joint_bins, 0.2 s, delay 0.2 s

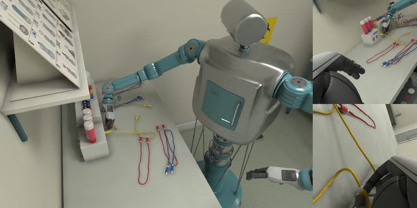R joints 27 47 -12 53 96 -65 -116, 497 -475 39, 41 -7 -91, 28 96 6, 1, tips 22 36 107, 18 58 108, 7 45 63. L joints 85 103 -95 122 133 -53 -48, 291 328 250, -18 -34 -92, -64 75 -15, 96, tips 15 12 123, 21 -106 124, 4 -106 125. Torso joints 372. Base. Camera 884 410 978, -51 -58 -64, -75 66 0

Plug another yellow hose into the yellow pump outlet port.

141 124 126 110 128 120 112 0 128 128 128 128 128 128 128 128 128 128 128 128 128 128 128 129 255 128 128 128 128 128 128 128 128 128 128 128 128 128
